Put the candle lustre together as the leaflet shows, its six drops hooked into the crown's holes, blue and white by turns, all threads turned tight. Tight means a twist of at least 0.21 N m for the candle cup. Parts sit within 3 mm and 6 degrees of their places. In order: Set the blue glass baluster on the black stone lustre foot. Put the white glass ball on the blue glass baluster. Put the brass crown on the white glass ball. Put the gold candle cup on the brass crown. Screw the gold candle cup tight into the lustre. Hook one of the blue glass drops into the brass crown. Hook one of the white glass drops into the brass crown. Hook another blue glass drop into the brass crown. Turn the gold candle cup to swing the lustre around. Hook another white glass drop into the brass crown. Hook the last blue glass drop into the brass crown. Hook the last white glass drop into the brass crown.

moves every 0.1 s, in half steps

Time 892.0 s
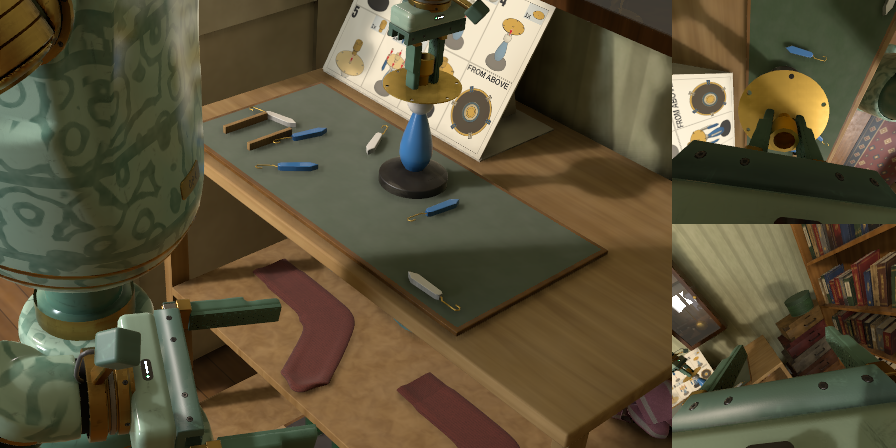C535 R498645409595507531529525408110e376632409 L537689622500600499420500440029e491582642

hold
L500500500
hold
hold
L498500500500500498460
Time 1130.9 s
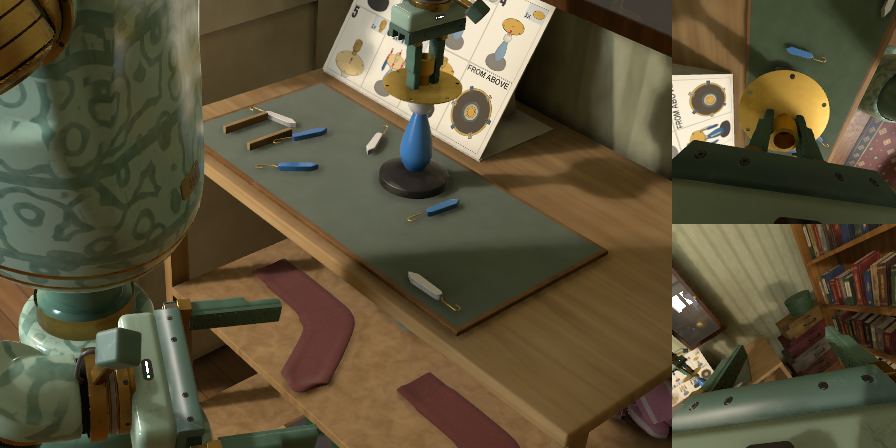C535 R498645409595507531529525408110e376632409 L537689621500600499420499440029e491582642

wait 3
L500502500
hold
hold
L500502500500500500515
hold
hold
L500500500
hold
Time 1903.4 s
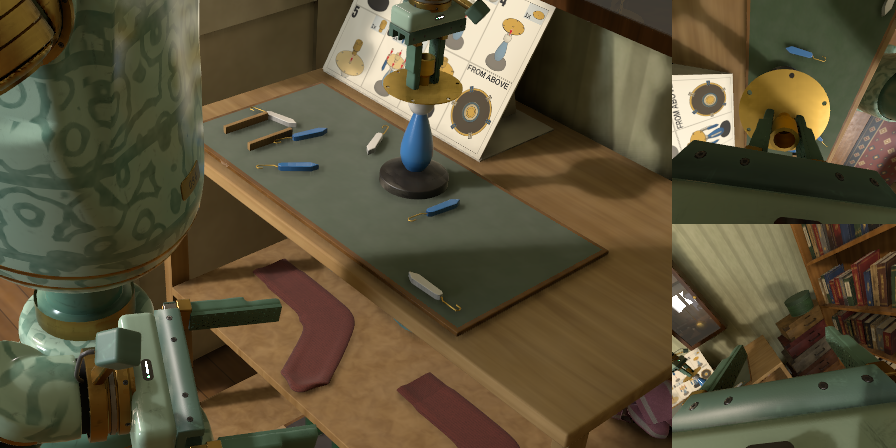C535 R498645409595507531529525408110e376632409 L537689621500600499420500440029e491582642

L500502500500500500500
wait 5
L500502500500500500515
hold
hold
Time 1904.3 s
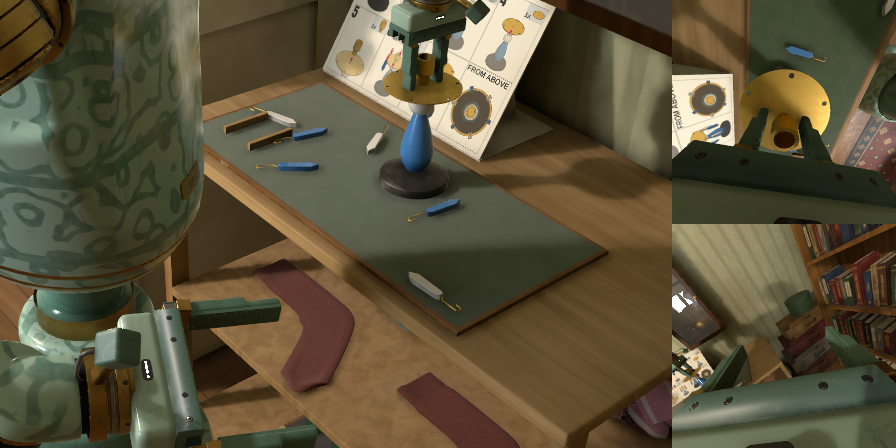C535 R498645409595507531529525408110e376632409 L537689621500600499420500440044e491582642

hold
L500500502500500500460
L500500502500500500460
L498500500500500500461
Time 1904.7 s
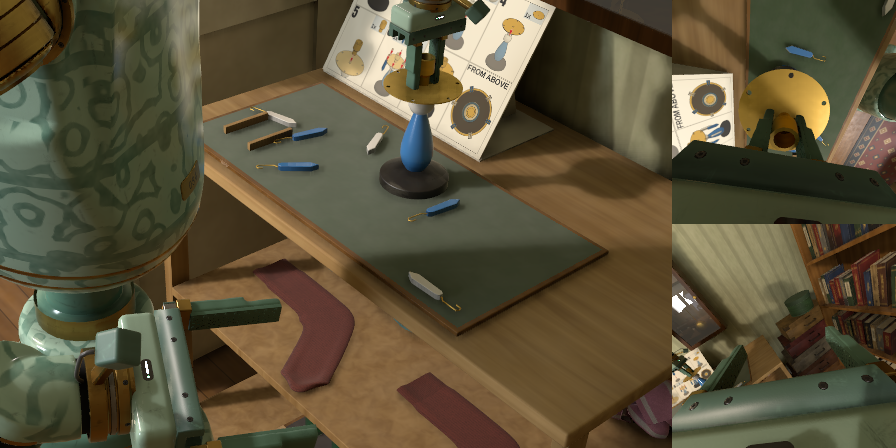C535 R498645409595507531529525408110e376633409 L537689621500600499420500440029e491582642

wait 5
L500502500
hold
hold
hold
L500502500500500500515
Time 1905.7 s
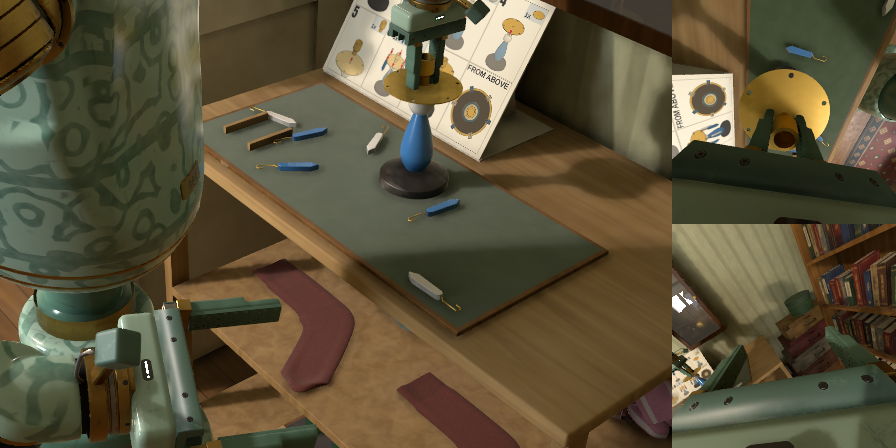C535 R498645409595507531529525408110e376632409 L537689621500600499420500440029e491582642

hold
hold
hold
L500500500498500500460
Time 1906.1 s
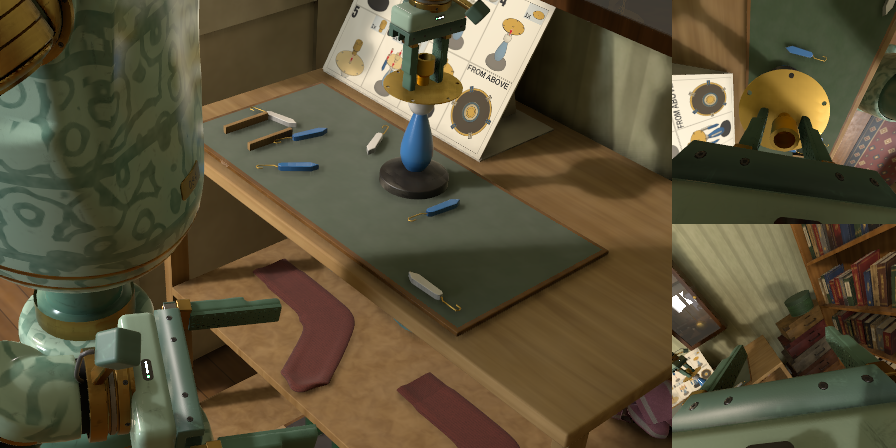C535 R498645409595507531529525408110e376632409 L537689621500600499420500440044e492582642

L500500500498500500460
L500500500500500500460
L500502500500500500490
L500502502500500500490
L500502500500500500490
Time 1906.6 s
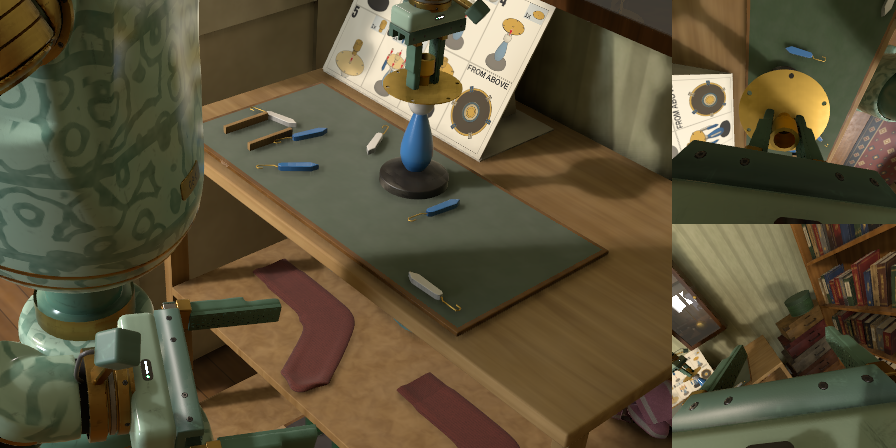C535 R498645409595507531529525408110e376632409 L537689621500600499420499440029e491582642

hold
hold
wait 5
L500502502500500500515
hold
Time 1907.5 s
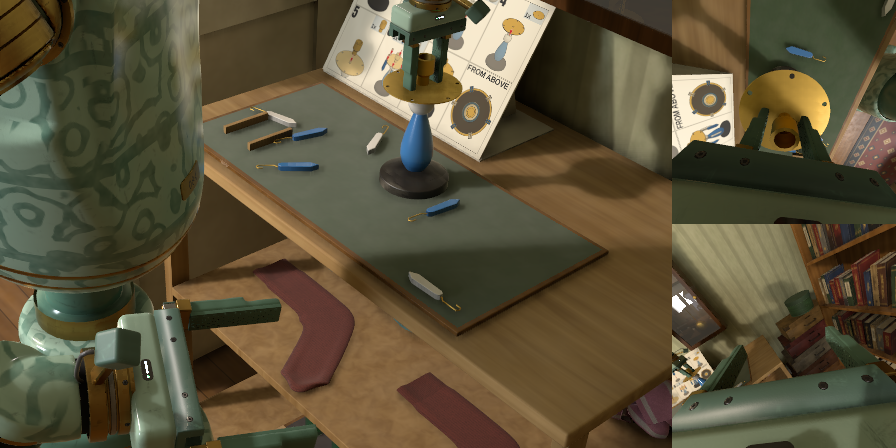C535 R498645409595507531529525408110e376632409 L537689621500600499420499440044e491582642

L498500500
hold
L500500500500500500460
L500500500500500500460
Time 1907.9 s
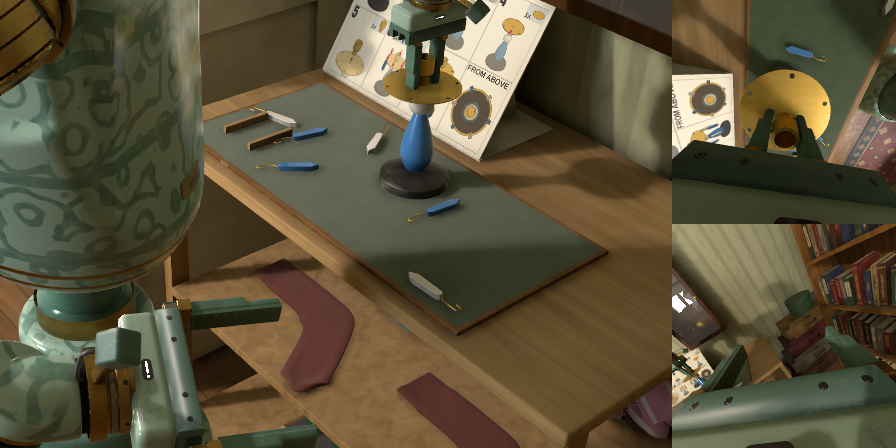C535 R498645409595507531529525408110e376632409 L537689621500600499420499440029e491582642

L500500500500500500470
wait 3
L500502500
hold
hold
L500502500500500500515
hold
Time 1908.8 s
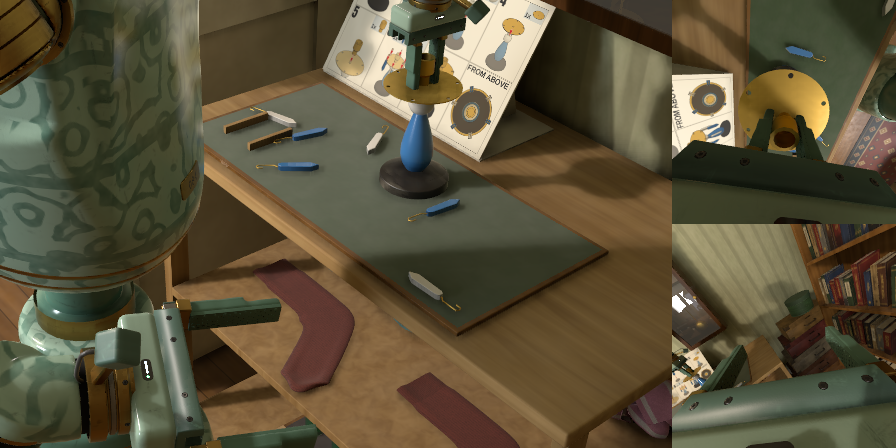C535 R498645409595507531529525408110e376632409 L537689621500600499420500440034e491582642

hold
hold
L498500500500500500460
L498500500500500500460
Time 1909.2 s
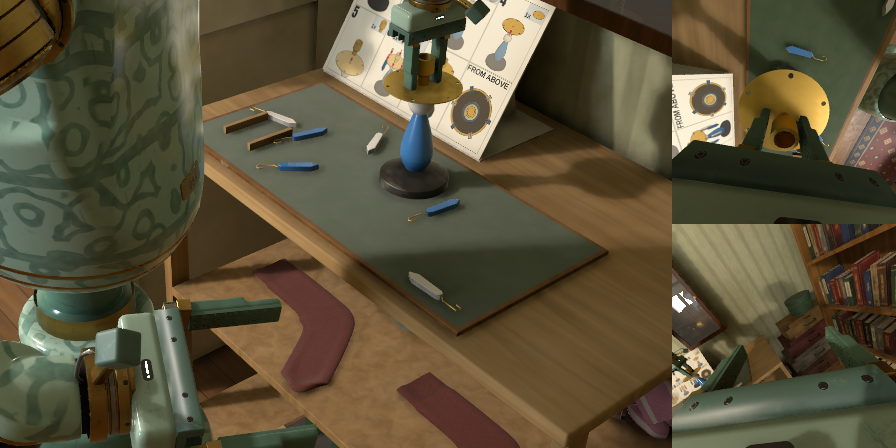C535 R498645409595507531529525408110e376633409 L537689621500600499420500440029e491582642

L500500500500500500461
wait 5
L500502500
hold
hold
L500502500500500500515
hold
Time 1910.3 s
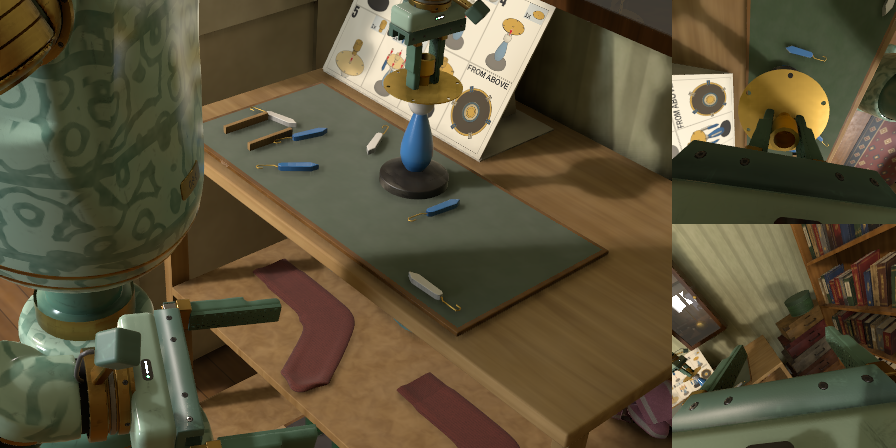C535 R498645409595507531529525408110e376632409 L537689621500600499420500440031e492582642

hold
hold
L498500500498500500460
L498500500498500500460
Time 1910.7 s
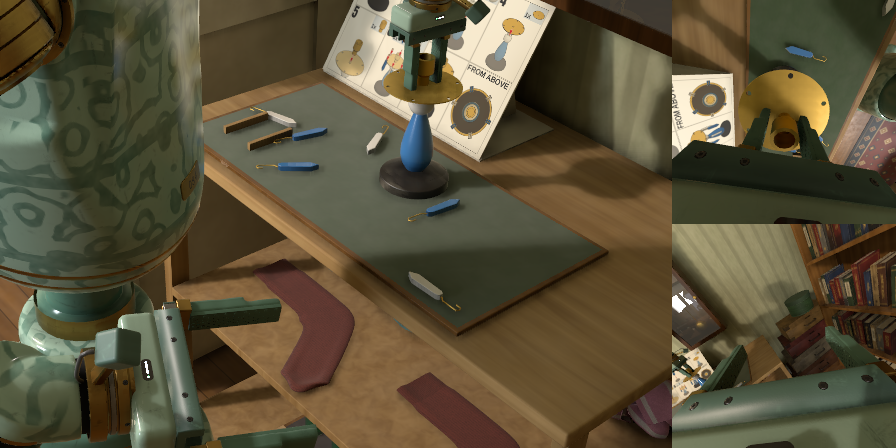C535 R498645409595507531529525408110e376633409 L537689621500600499420499440029e491582642

L500502500500500500471
hold
hold
hold
hold
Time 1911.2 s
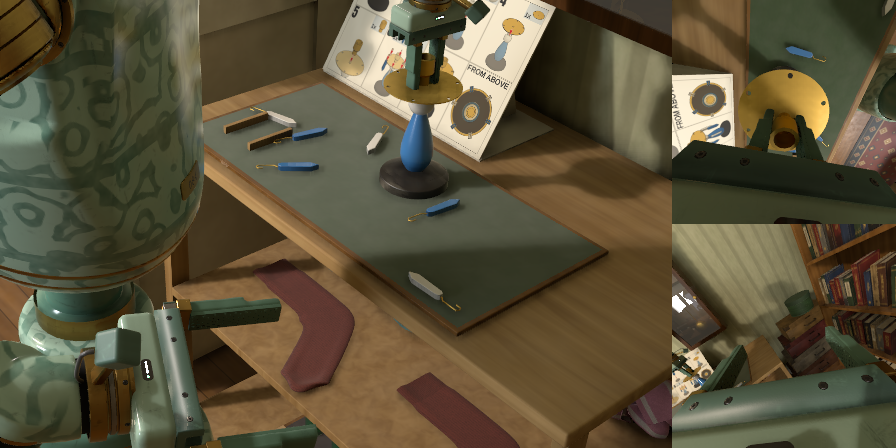C535 R498645409595507531529525408110e376632409 L537689621500600499420500440029e491582642

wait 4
L500502500500500500515
hold
hold
hold
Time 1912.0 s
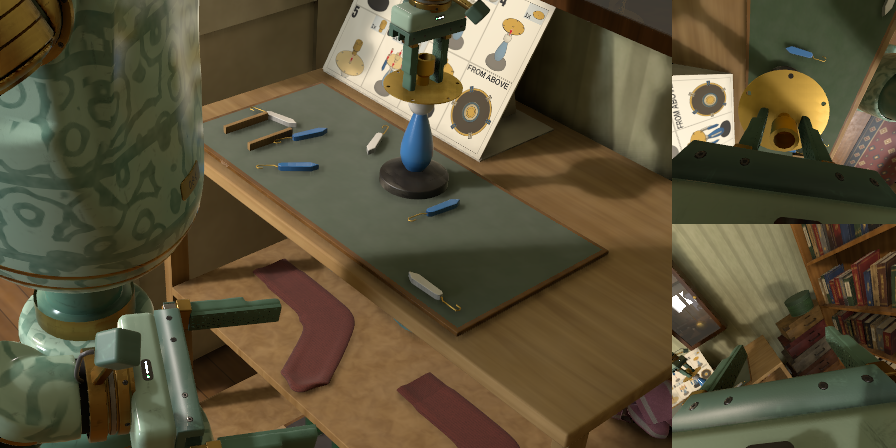C535 R498645409595507531529525408110e376632409 L537689621500600499420500440044e492582642

L498500502500500500460
L498500502500500500460
L500500500500500500471
hold
hold
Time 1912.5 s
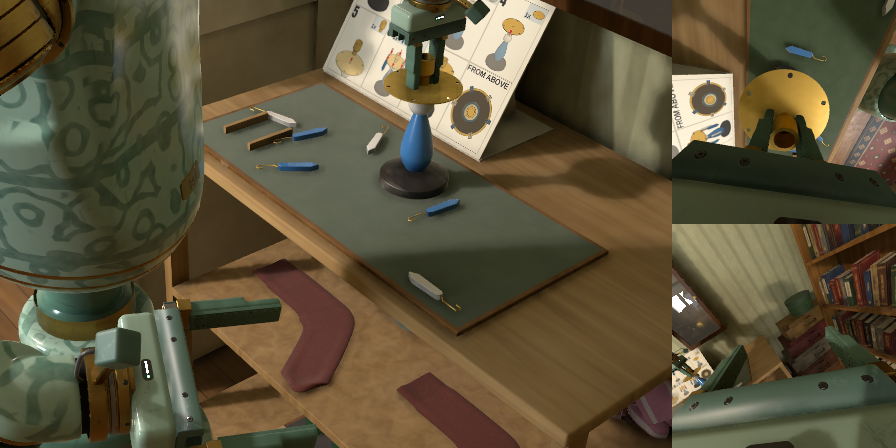C535 R498645409595507531529525408110e376632409 L537689621500600499420500440029e491582642

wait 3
L500502500
hold
hold
L500502500500500500515
hold
hold
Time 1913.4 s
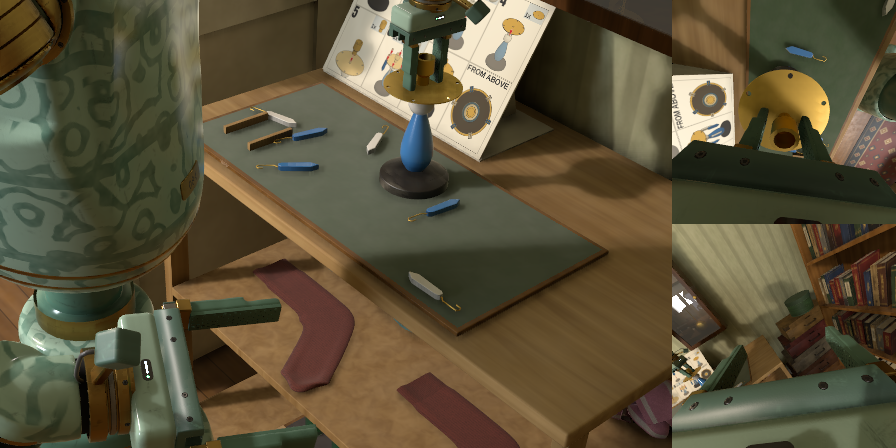C535 R498645409595507531529525408110e376632409 L537689621500600499420500440044e492582642

hold
L498500500500500500460
L498500500500500500460
L500500500498500500471
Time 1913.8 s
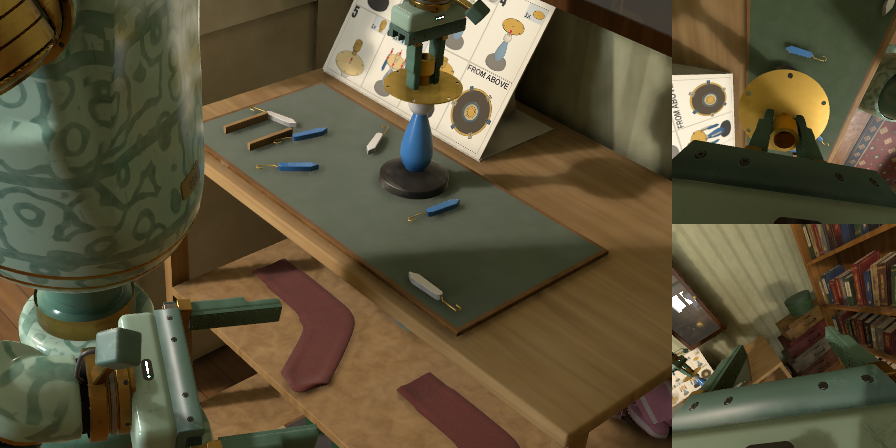C535 R498645409595507531529525408110e376633409 L537689621500600499420500440029e492581642

hold
hold
L500500500500500500500
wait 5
L500502500
hold
hold
L500502500500500500515
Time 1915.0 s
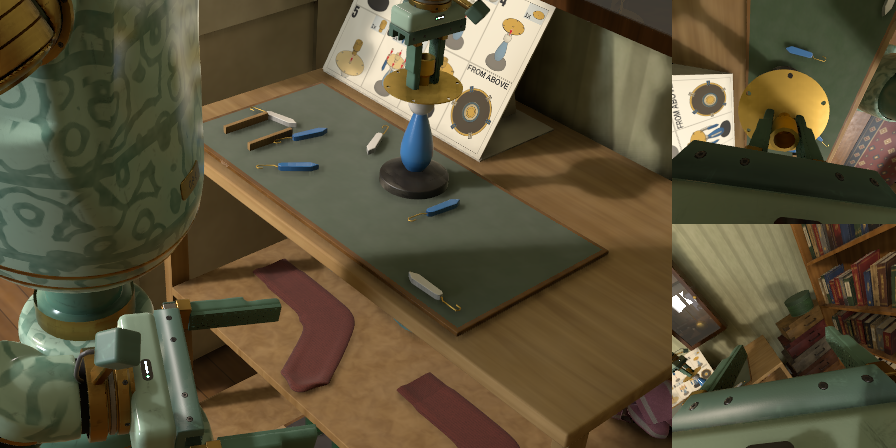C535 R498645409595507531529525408110e376632409 L537689621500600499420500440029e491582642

hold
hold
hold
L498500502500500500460
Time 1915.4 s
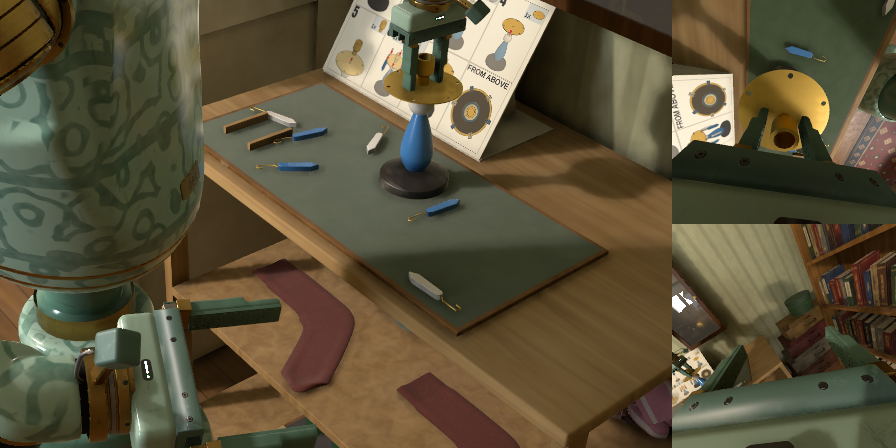C535 R498645409595507531529525408110e376632409 L537689621500600499420500440044e492582642

L498500502500500500460
L500500500500500500460
L500500500500500500490
L500500500500500500490
L500500500500500500490
hold
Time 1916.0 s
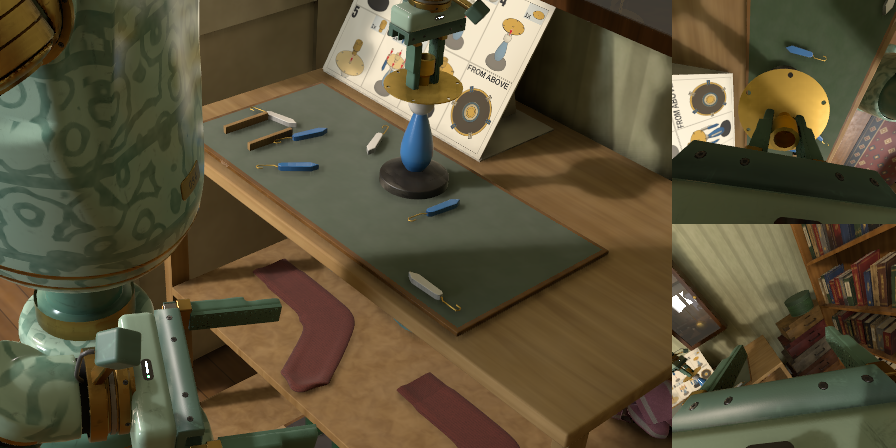C535 R498645409595507531529525408110e376632409 L537689621500600499420500440029e491581642

hold
hold
hold
L500502500
hold
hold
L500502500500500500515
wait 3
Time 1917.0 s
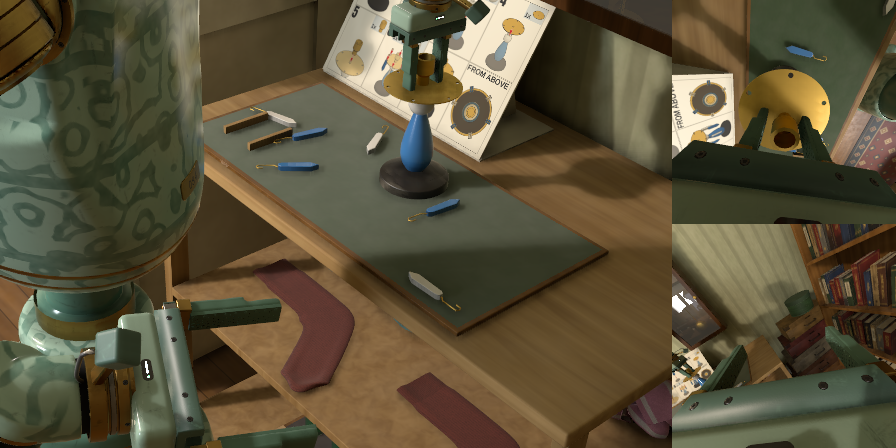C535 R498645409595507531529525408110e376632409 L537689621500600499420500440044e492581642

L500500500498500500460
L500500500498500500460
L500500500500500500460
L500502500500500500490
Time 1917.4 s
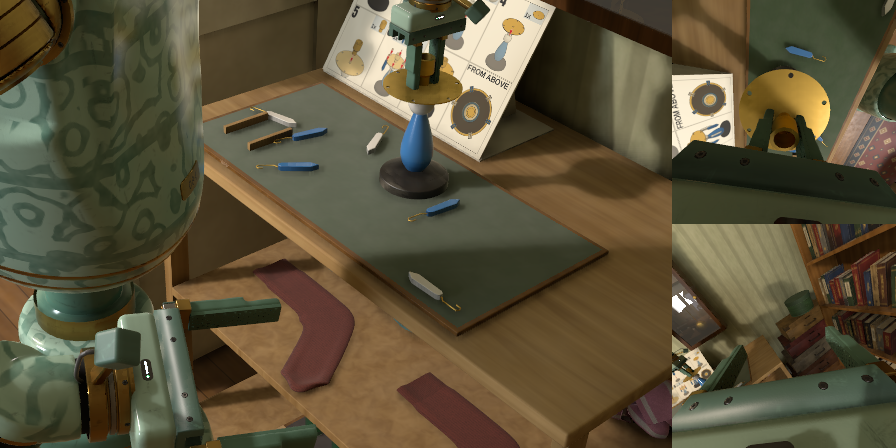C535 R498645409595507531529525408110e376632409 L537689621500600499420499440029e491582642

L500502500500500500490
L500502500500500500490
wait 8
L500502500500500500515
hold
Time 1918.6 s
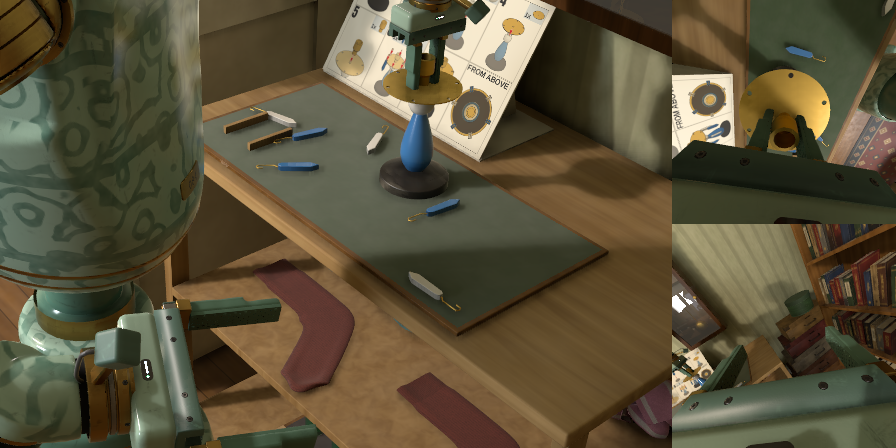C535 R498645409595507531529525408110e376632409 L537689621500600499420499440042e491582642

hold
hold
L498500500500500500460
L498500500500500500460
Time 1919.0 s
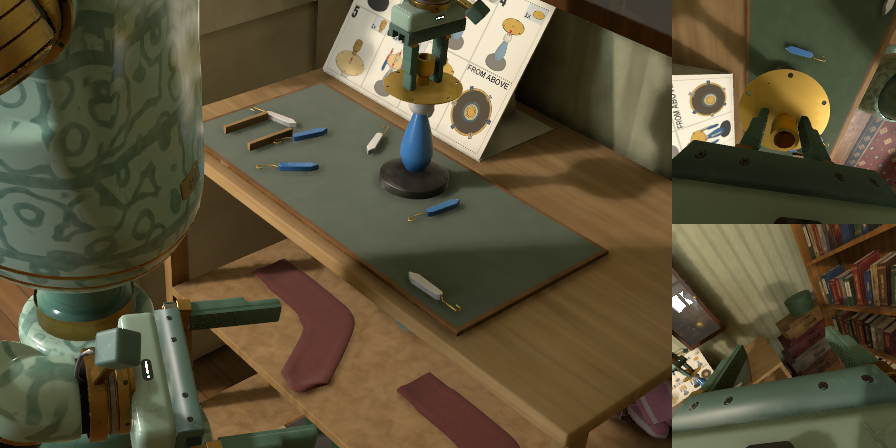C535 R498645409595507531529525408110e376632409 L537689621500600499420500440029e492581642

L500500500500500500460
L500500500500500500490
L500500500500500500490
L500500500500500500490
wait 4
L500502500
hold
hold
L500502500500500500515
hold
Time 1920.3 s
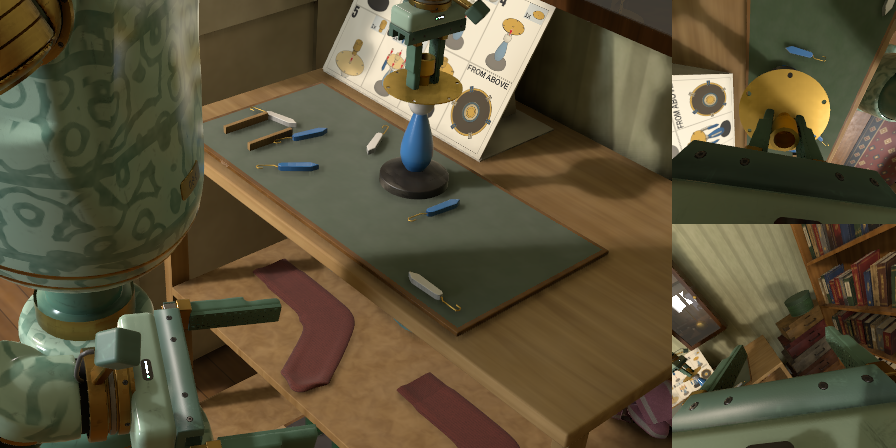C535 R498645409595507531529525408110e376632409 L537689621500600499420500440040e492581642

hold
hold
L498500500500500500460
L498500500500500500460
